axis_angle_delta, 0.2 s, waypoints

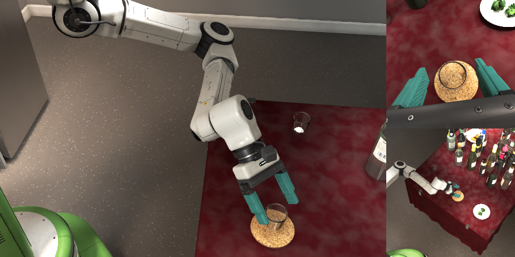R 440 -621 78, -3 -73 -68, -100 3 0, 78. Camera -22 -909 805, 45 57 -69, 78 -62 0

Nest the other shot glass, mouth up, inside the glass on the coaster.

position: 1.9 2.0 2.9; rotation: 0.03 0.02 1.00 1.8
